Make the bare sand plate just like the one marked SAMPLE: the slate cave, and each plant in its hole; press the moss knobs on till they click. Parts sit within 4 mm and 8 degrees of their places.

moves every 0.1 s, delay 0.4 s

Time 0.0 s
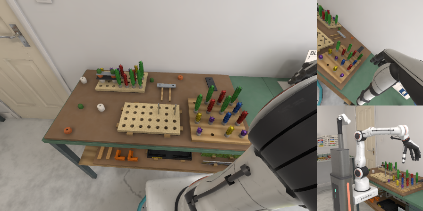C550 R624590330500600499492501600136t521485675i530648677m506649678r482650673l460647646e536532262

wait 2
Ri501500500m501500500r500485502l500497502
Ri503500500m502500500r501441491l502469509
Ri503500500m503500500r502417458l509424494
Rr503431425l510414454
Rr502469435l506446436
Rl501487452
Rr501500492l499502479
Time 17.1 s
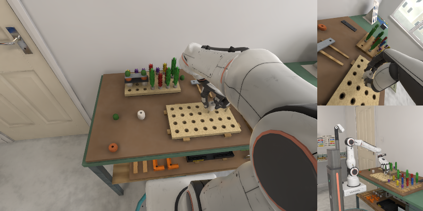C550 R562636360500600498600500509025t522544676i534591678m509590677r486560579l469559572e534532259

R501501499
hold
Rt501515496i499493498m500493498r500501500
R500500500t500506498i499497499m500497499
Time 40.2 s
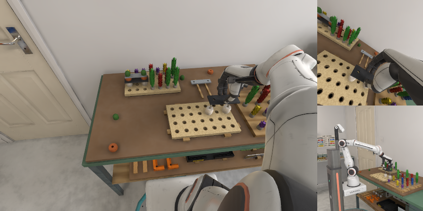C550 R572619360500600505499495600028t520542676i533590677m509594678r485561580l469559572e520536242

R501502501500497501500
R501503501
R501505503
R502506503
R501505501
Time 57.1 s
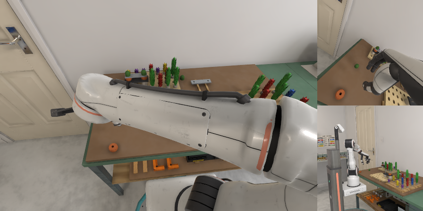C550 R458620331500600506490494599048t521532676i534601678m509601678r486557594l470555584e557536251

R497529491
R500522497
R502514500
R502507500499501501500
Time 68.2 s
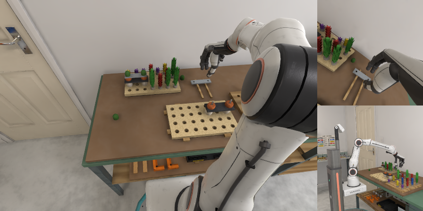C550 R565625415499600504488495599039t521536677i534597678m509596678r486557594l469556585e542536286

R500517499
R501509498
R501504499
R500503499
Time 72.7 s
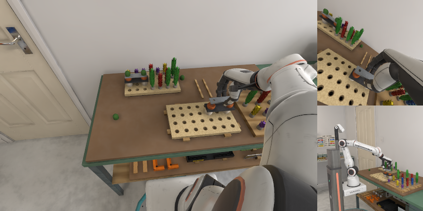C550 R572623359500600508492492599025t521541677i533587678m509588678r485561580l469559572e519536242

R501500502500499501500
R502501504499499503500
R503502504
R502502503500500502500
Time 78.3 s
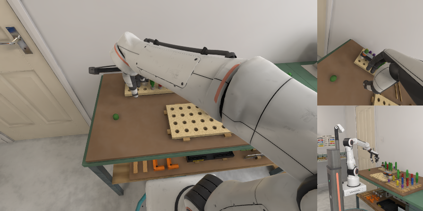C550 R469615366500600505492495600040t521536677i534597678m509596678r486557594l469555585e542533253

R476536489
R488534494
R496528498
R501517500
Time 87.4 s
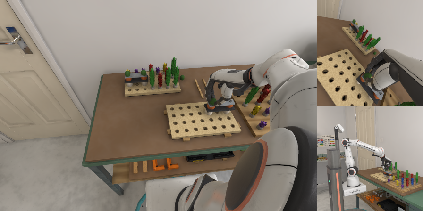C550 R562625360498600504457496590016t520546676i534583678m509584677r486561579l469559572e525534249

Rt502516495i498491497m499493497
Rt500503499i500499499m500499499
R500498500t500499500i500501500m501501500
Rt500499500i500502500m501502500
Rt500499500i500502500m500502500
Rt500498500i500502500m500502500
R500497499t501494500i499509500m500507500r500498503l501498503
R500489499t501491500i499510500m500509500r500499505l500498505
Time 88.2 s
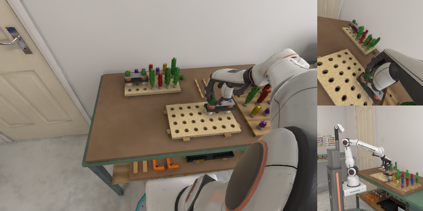C550 R562625360498600504457496590020t520544677i535585679m509586678r486561579l469559572e525534249

R499481503t501495500r500495507l501496506
R496480512500501500500r500498508l501498507
R492483524500502500500r500500505l501500505
R488488537499503500500r500501505l500501504
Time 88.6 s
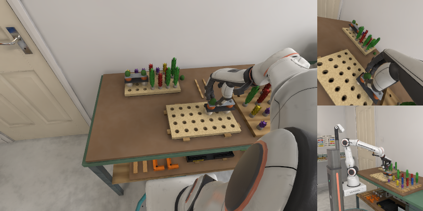C550 R562624360498600504457496590030t520540677i535591679m509591678r486560581l469558574e525534248

R484491547500503500500l500500503
R482494552501503500500r500500503
R482496551501504500500r500499502l501500502
R482498552502504500500
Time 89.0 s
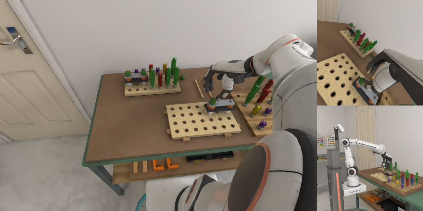C550 R560615367499600504459496591039t521536677i534596679m509596678r486558590l470556581e528533252

R482500552502504501500
R482502552502504501500
R482505552502504500500
R483510551502504500500
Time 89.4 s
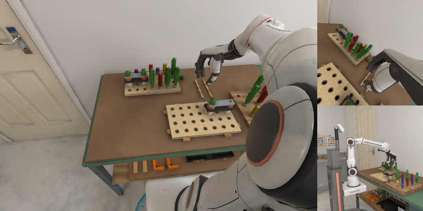C550 R553613390499600502464498593039t521536677i534597679m509597678r486557593l470555584e536532266

R484516547503503500500
R486524542503503500500
R488531535502503500500
R492537525502502500500
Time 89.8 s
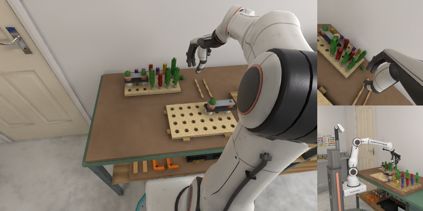C550 R545615413499600502469498595039t521536677i534597679m509597678r486557594l470556585e539536285

R496538515
R498531506502501500500
R500524501
R501514499
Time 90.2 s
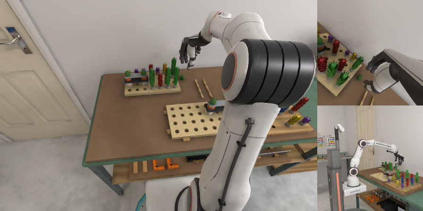C550 R540626430499600502473498596039t521536677i534597679m509597678r486557594l470556585e539541300

R501507499
R500503499
R500502499
hold
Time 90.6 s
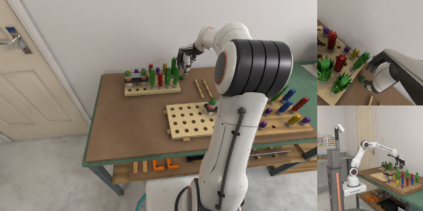C550 R539639433500600503474497597039t521536677i534597679m509597678r486557594l470556585e540543303

hold
hold
R501501498
R501507497500500501500
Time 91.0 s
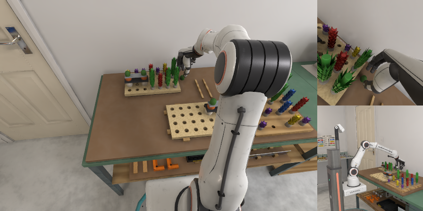C550 R539640433500600504474496597039t521536677i534597679m509597678r486557594l470556585e540543304

R501512497t500505500i499493500m500495500
R500515499t500506500m500494500
R500515500i500492499m500494500
R500512499t500505500i500492499m500494500
R500507499t500504500m500494500
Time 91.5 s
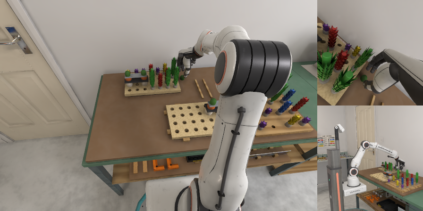C550 R539642433499600504474496597039t521536677i534596679m509596678r486557594l470556585e540544304

Rt500505500i500495500m500494500
R500501499t500499500i500501500m500494500
Rt501508498i499497499m500496498r500500499l500500499
Rt502517495i498492497m499493496r500500496l500500496
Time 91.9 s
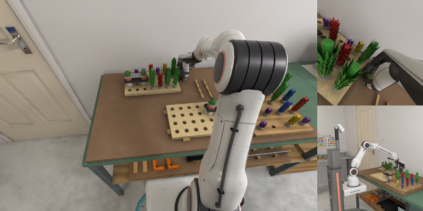C550 R539648433499600504474496597023t521543677i534586678m509588678r486557594l470556585e540545306

Rt503526491i498488496m499489494l501500496
Rt503526492i498488496r500500496l501501496
Rr500500496l501501496
Rr500500496
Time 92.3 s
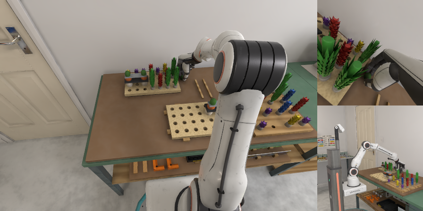C550 R539649433499600504474496597020t521544677i534585678m509585678r486557593l470556584e540545306

R500496499r500501496l500501497
R500488499r500501496l500501497
R502477497
R505467492r499501496l500501497
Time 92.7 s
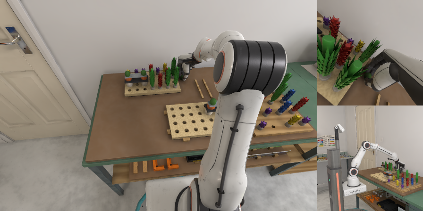C550 R539649433499600504474496597017t521546676i534584678m509585678r486557587l470557579e540545306

R510461484
R516462474
R521468466r500502499l500501498
R525474461
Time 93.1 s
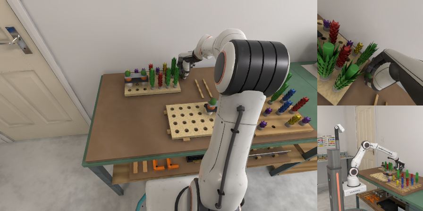C550 R539642432499600504474496597017t521546676i534584678m509585678r487558583l470558575e540542302

R528480457
R529486456r499502499
R530489454
R529491453
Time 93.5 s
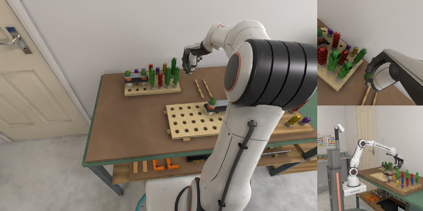C550 R547627420499600505474495597017t521546676i534584678m509585678r486559580l469559573e540536287

R529492454
R530492454
R530492454
R529492453
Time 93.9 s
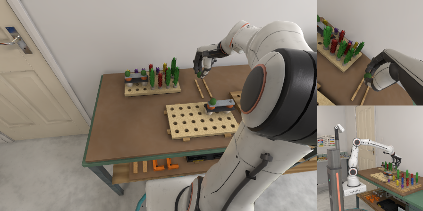C550 R558622401499600506474494597017t521546676i534584678m509585678r485561580l469560572e538533272

R529493455
R528495456
R525498462
R519501471
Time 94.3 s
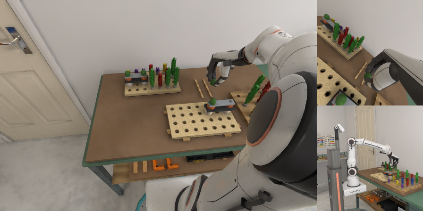C550 R571618381499600506474494597017t521546676i534584678m509585678r485561580l469560572e533532260

R512505481
R506509491
R502509498499500500500
R500506500
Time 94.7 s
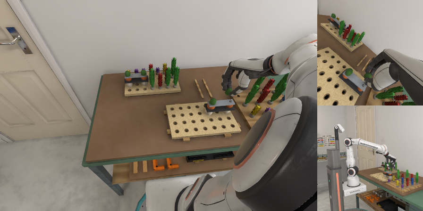C550 R581616363499600506475494597017t521546676i534584678m509585678r485561580l469560572e528533255

R500504500
hold
R500501500
hold
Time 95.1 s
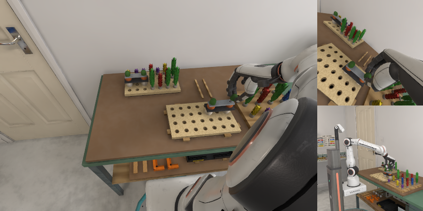C550 R584619360498600505474495597017t521546676i534584678m509585678r485561580l469560572e528533255

hold
hold
R500500501
R499501503
R499502503500500499500
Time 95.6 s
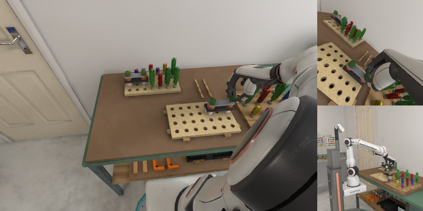C550 R584620360498600504474495597017t521546676i534584678m509585678r485561580l469560572e528533256

R500502502
R500503503
R501505504
R501506503
R500504500
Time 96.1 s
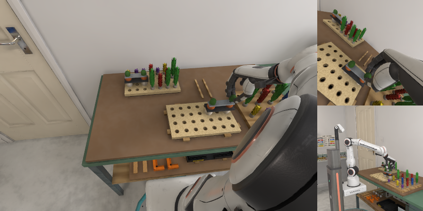C550 R584621361499600504474496597017t521546676i534584678m509585678r485561580l469560572e529533256

hold
R500502499
hold
hold
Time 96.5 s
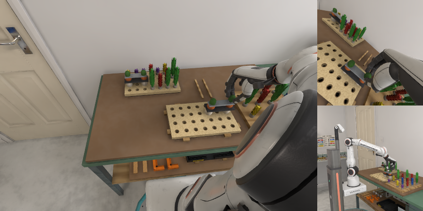C550 R584623362499600504474496597017t521546676i534584678m509585678r485561580l469560572e530533257

Rt503527491i498487496m499488495
R500502500t504538485i497481493m499482492
R500506500t504539484m499482491
R500509500t504540483i496480492m499481491
R500509500
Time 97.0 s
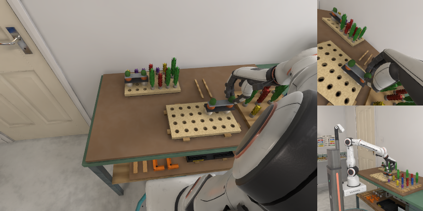C550 R584624362499600504474496597017t521546676i534584678m509585678r485561580l469560572e530532257

R500512500
R500516500
R500516500
hold
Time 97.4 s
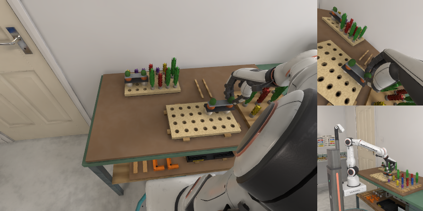C550 R584625362499600505474495597016t522547676i535583678m509584677r485561580l469560572e530532258

hold
R500514500t504536486i495482493m499483492
R500509500t503533488i496484494m499485493
R500505500t503530489i496485495m500486494
R500500500t503529490i497485495
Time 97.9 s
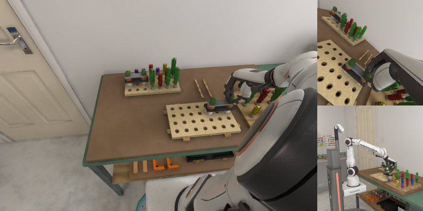C550 R584626363499600505475495597015t521547676i535583678m509584677r485561580l469560572e530532258

R500497500t503528491i497486496m500487495
Rt503527491
Rt502524492i497488496m499489495
Rt503527491i497487495m499488494
Rt503526491
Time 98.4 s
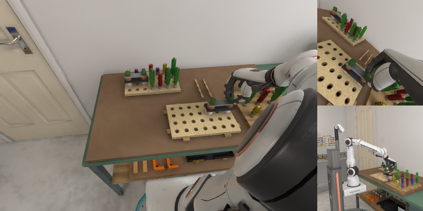C550 R584625362499600504474496597016t521546676i534584678m509584678r485561580l469560572e530532257

Rt502516495i498492497m500493497
R500499500t500503500i500499500m500499500
Rt500499500i500501500m500501500
Rt500499500i500502500m500502500
Rt500499500i500502500m500502500
Rt500498500i500502500m500502500
Rt500493500i500508500m500507500r500498503l501498503
Rt500491500i499510500m501509500r501496505l500498505
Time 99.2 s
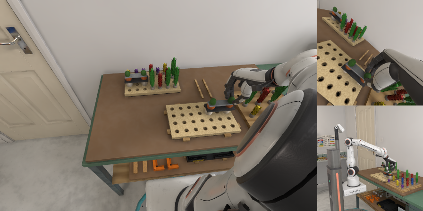C550 R584625362499600504474496597021t521544677i535585678m508586678r485561580l469560572e530532257

R500497500t500495500r500497508l501497508
R500488499l501498507
R501480500500502500500t500505500i500497500m500498500l501500504
R503480504499506500500r500500503l500500502
R506484507499511500500r500500503l500500503
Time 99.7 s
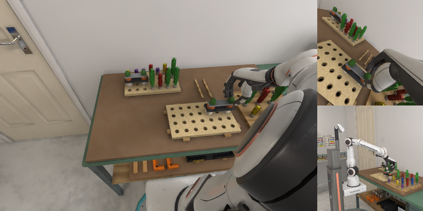C550 R584625362499600504474496597037t521536677i534595678m509594678r486558584l469557576e530532257

R509487510499516500500r500500503
R511488511499519500500r500500503l501500502
R511490512500519499500r500500503
R511491512500520499500
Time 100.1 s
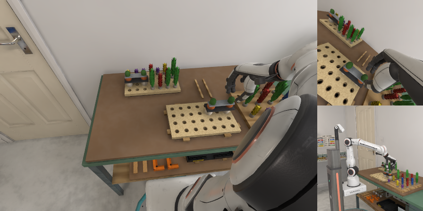C550 R585617363499600503481496598032t521540677i534593679m509594678r486557589l469556581e528533256

R511491511499519499500
R511491512499519499500
R511491512500520499500
R511491512500520499500
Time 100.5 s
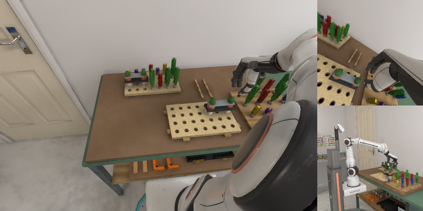C550 R590613368500600502509498600032t521540677i534593678m509593678r486557593l470556584e528533254

R511491512499519499500
R512491512499519499500
R511492511499519500500
R510492510500517500500
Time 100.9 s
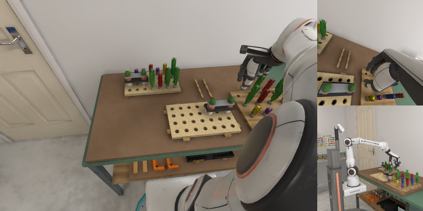C550 R595609373501600501538499593032t521540677i534593678m509593678r486557594l470556584e530533256

R508494508500513499500
R505496505499508499500
R502498502499504499500
hold
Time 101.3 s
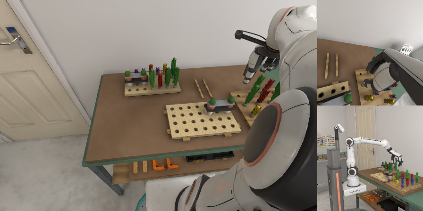C550 R600605378500600500563500578032t521540677i534593678m509593678r486557594l470556584e533532260

hold
hold
B499498500
B495493500
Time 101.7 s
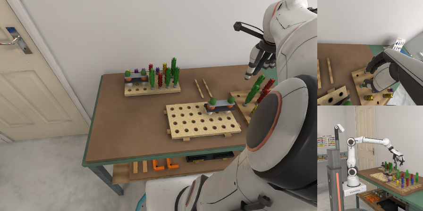C550 R602603380501600499571500571031t521540677i534593678m509593678r486557594l470556584e534532262

B488484500
B482474500
B476465500
B471459499
